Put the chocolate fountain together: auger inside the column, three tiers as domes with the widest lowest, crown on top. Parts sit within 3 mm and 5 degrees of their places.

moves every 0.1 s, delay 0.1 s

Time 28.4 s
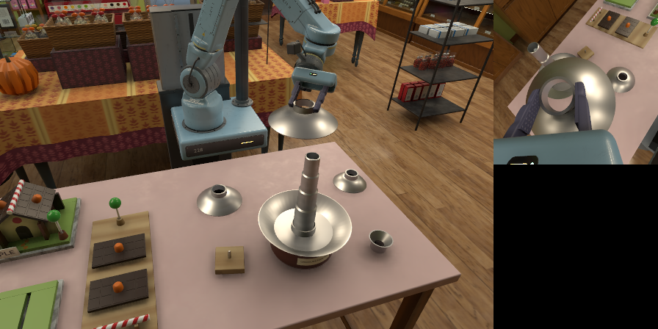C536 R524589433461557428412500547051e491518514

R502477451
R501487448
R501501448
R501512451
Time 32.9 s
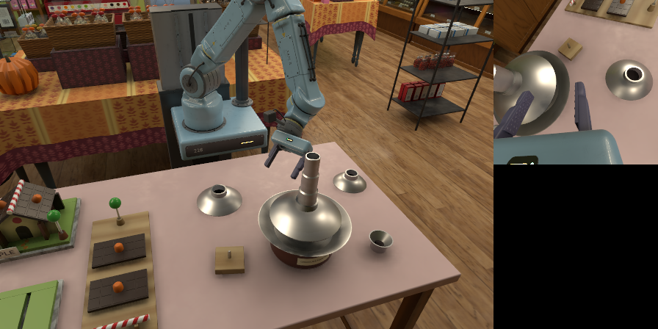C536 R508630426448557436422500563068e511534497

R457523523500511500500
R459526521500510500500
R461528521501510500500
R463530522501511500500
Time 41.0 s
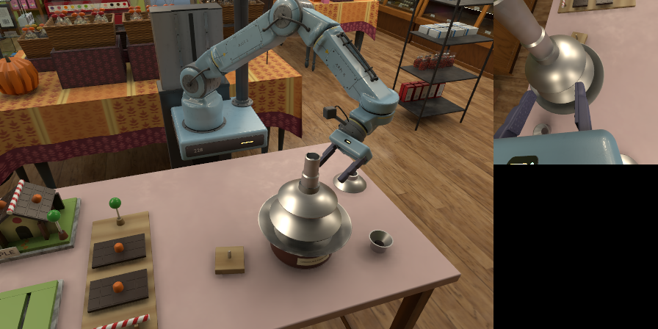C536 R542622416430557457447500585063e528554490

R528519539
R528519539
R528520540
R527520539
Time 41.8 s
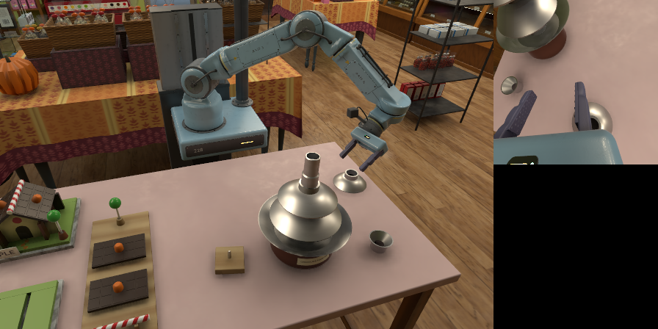C536 R567640450430557457447500585063e543565505

R524527536
R522527533
R516523524
R510518516
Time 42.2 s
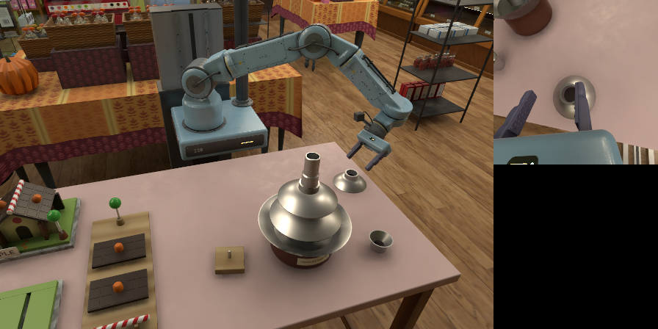C536 R577651464430557457447500585063e550576513

R504510507
hold
hold
hold
R496505497
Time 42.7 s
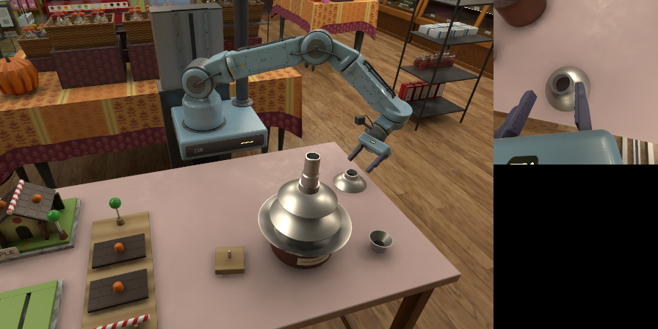C536 R579655467430557457447500585063e552580515

R493510493
R491514491
R491515490500500499495
R493513491
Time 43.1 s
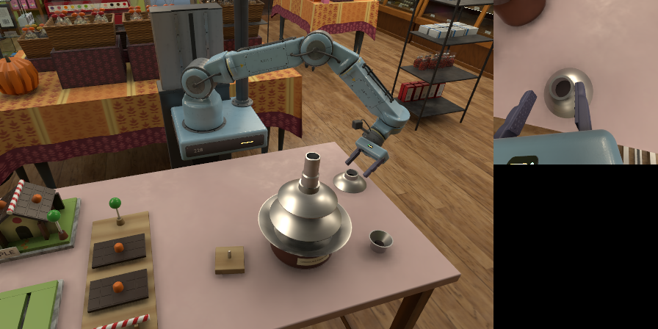C536 R576658465430557457447500585063e551581513

R496509493500500500460
R499505497500500500460
R501501498500500500460
R501500499500500500460
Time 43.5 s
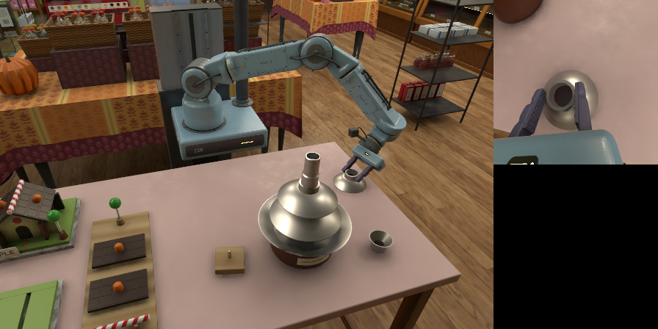C536 R574663462430557457447500585040e551583510

hold
hold
R500498500
R500489500
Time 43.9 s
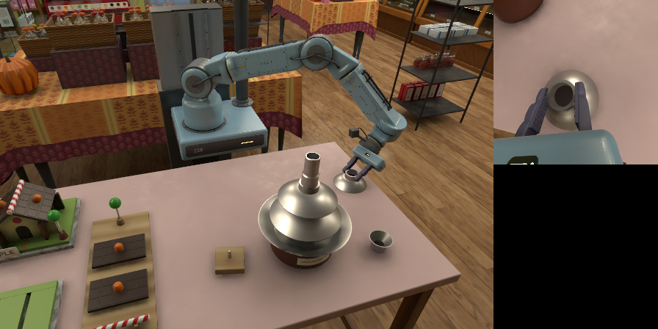C536 R574663462430557457447500585039e552583510

R499478499
R497464496
R494454492
R491450488
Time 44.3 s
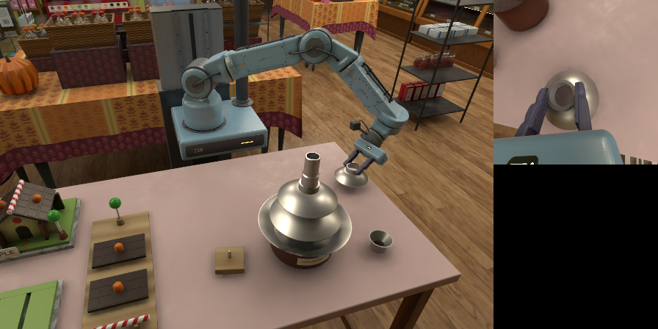C536 R574654461430557457447500585039e549577511

R488452484
R487454481
R484455479
R483456476500500500500
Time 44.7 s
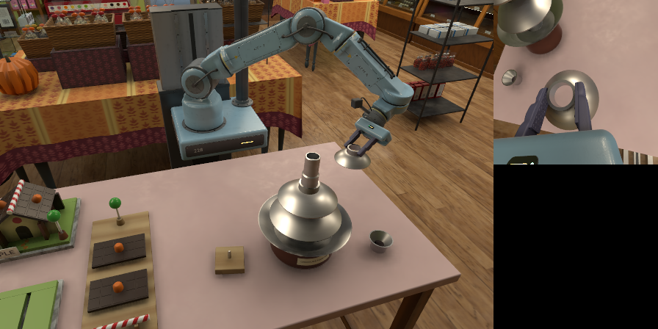C536 R569633455430558457447500585039e543563510

R482458474
R481460473
R479461472
R478463470
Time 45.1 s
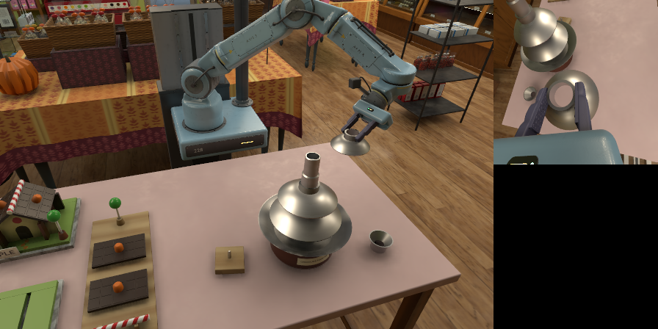C536 R561614444430558457447500585039e534552507

R477464469
R477465467
R476467466
R475470465
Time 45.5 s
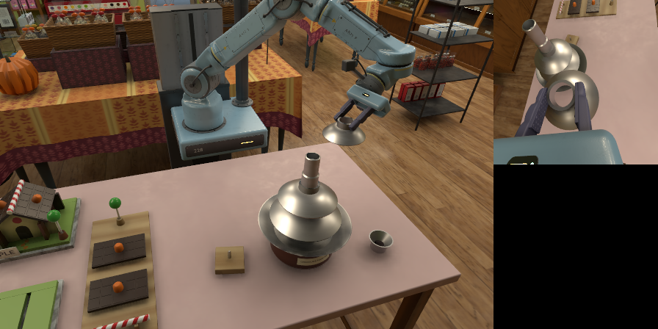C536 R550599431430558457448500585039e527545503

R474473464
R473477462
R472482460
R471492461
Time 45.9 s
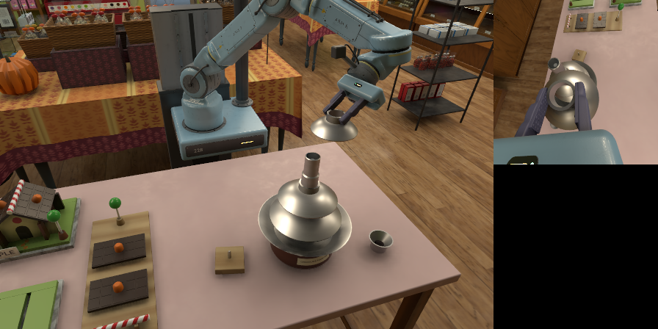C536 R539587415430557457448500585039e521542496

R473503463
R481512473
R490516485
R497511495
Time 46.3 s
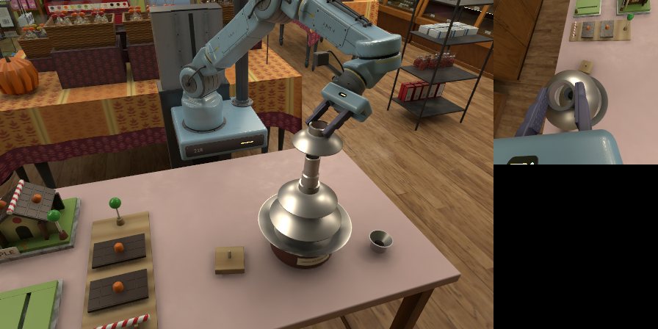C536 R527587400430557457448500585039e517544487

hold
hold
hold
R500510500
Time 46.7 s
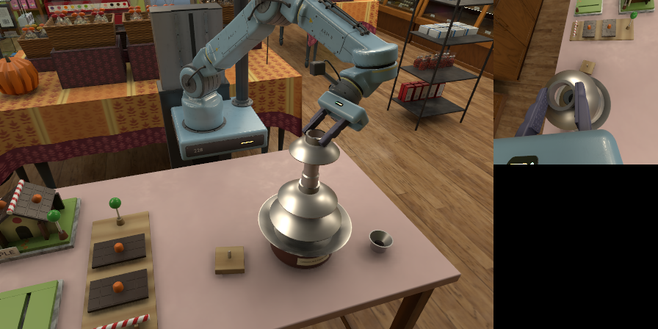C536 R526590399430557457448500585039e516545486

R499520500
R500522500
R500518501
R500514501
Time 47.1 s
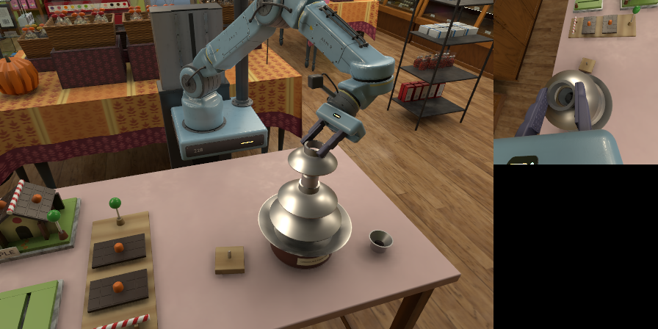C536 R526597399430557457448500585039e517546485

R500513500
R500519500
R500525500
R500522500
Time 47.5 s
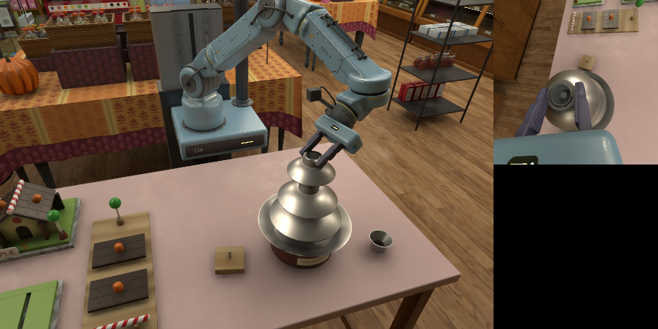C536 R526605399430557457447500585039e518548484

R501514500
R500506501
hold
hold
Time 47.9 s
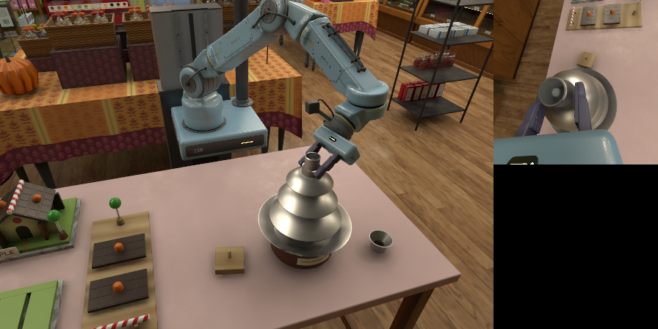C536 R526610399430557457447500585039e520550483

R500500500500500500513
hold
hold
hold
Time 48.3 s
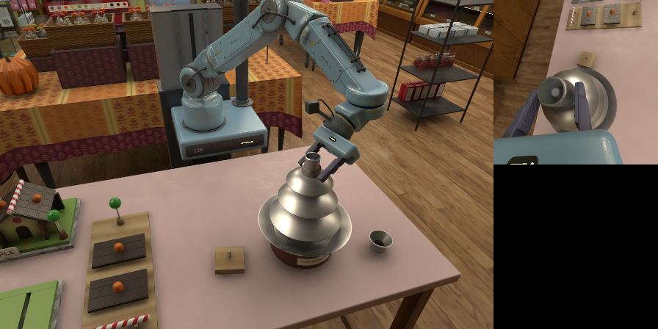C536 R526610399430557457447500585052e520550483

R501499501500500500520
R503496506
R508492512500499500500
R519490516500497500500
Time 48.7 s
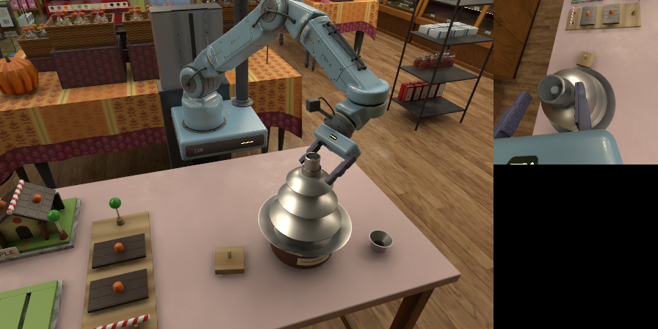C536 R527609400430557457447500585071e520549484

R530494517500495500500
R539509514500491500500
R543524510500489501500
R541534503500488501500
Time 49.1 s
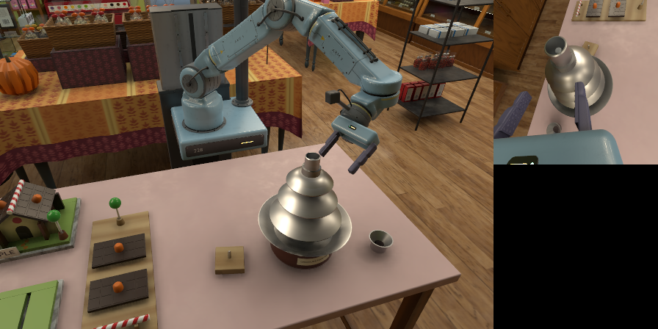C536 R541610407435557450439500579072e524550489

R539539499500488500500
R536543496500489499500
R533544495500489500500
R531545494500488500500
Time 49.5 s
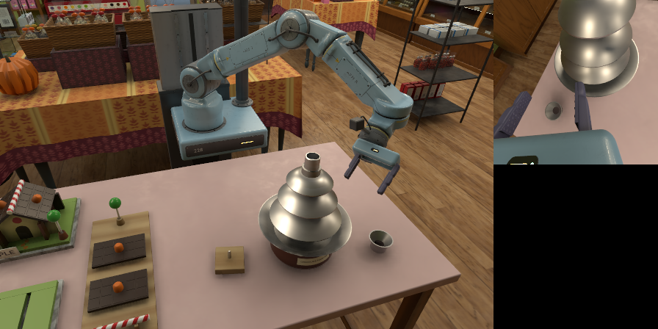C536 R558627406444557440426500568072e532561488

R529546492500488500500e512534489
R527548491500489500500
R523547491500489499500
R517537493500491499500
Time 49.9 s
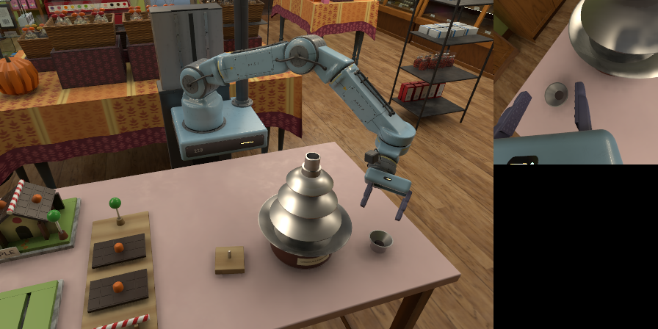C536 R570647402455557431416499554072e538577484

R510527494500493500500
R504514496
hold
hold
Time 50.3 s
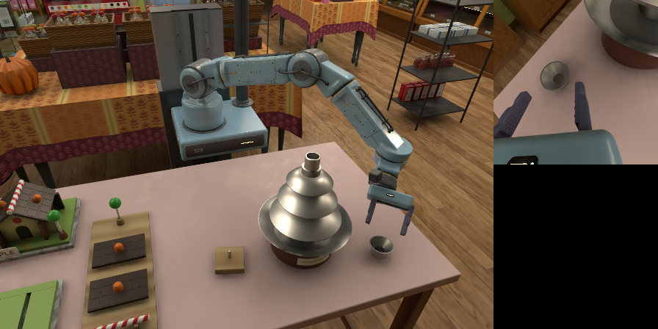C536 R574657400461557428412500547072e541586482

hold
hold
R500496493
R498493485
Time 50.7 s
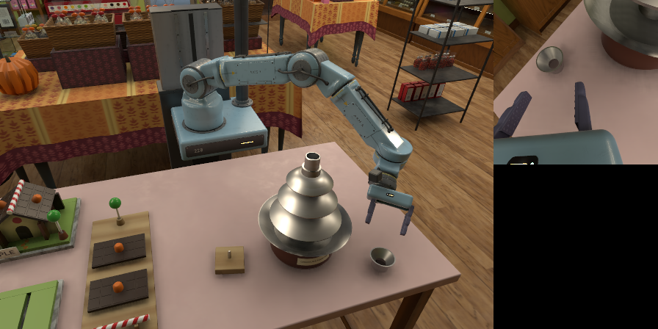C536 R574656400461557428412500547072e541585482

R494495475
R492498470
R492503474500500499500
R495506484
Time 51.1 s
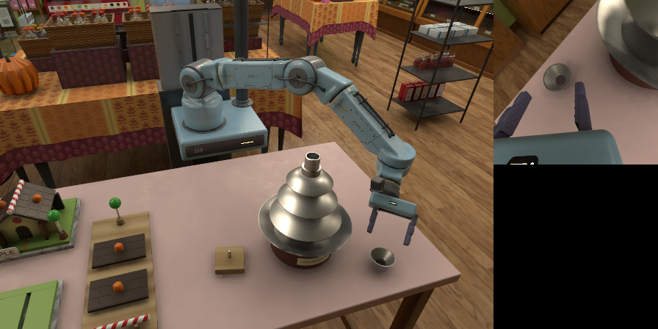C536 R571655389461557428412500547072e538589477

R498505492
hold
hold
hold
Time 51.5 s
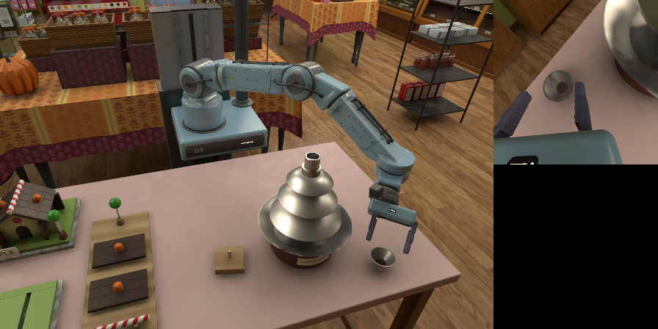C536 R570656386461557428412500547072e537592474

R498506497
R496511492
R495516489
R497515488
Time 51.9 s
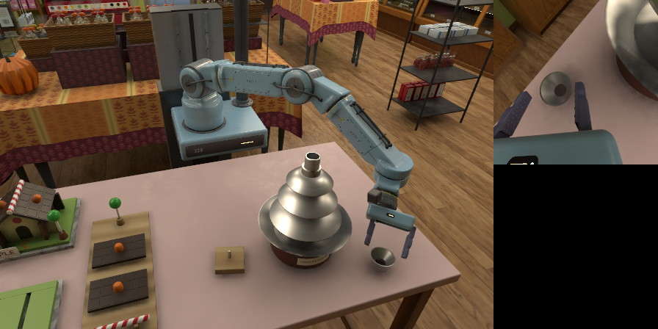C536 R569660384461557428412500547072e537594473

R498513490500500501500
R500509493500500501460
R501505497500500500460
R502502498500500500460
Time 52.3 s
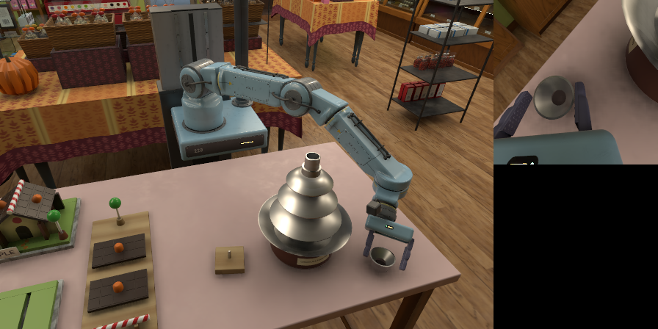C536 R569665380461557428412499547067e536602470

R501500499500500500460
R501500500500500500490
R500499500500500500490
R500498500500500500490
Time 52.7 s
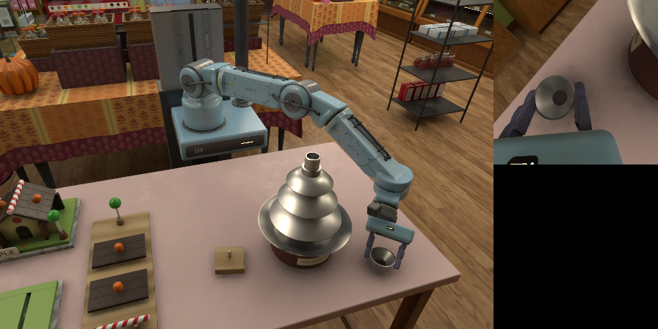C536 R569665380461557428412499548056e536603469

R500489500
R500478500
R499463501
R497453502
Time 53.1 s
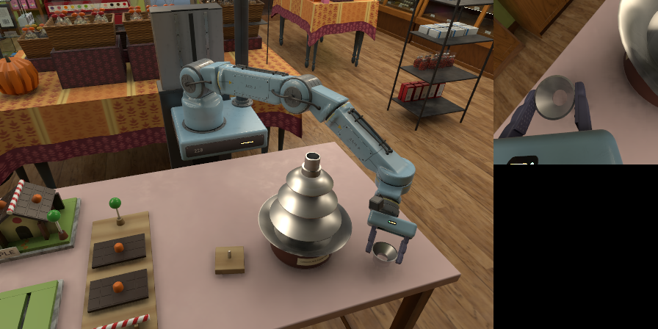C536 R569658380461557428412499547056e535600470

R494447502
R492448503
R490448503
R488448504
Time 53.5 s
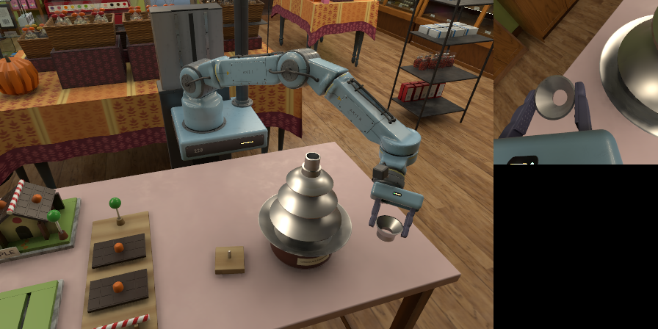C536 R566636381461557428412500547056e533582473

R485450505
R482450506
R479452507
R475454508
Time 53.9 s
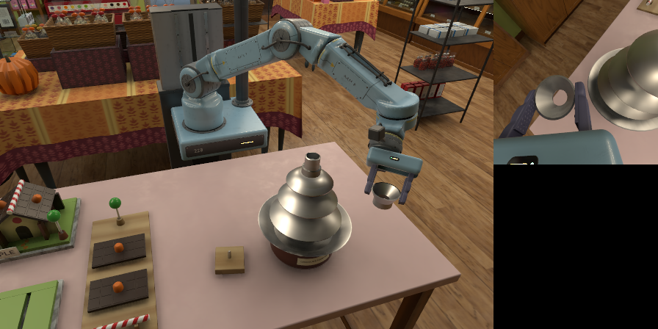C536 R559614384461557428412500547056e527565477

R471457510e474459512
R468459511
R463466512
R459473514
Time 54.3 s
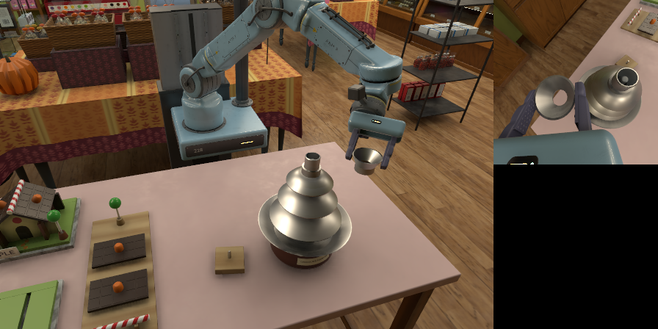C536 R546596388461557428412500547056e516547483

R455483515
R455494515
R465503512
R477507508
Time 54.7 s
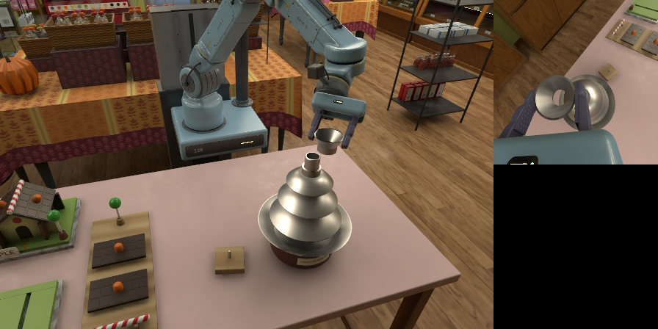C536 R527590395461557428412500547056e503532492

R489506504
hold
hold
hold
R501505500
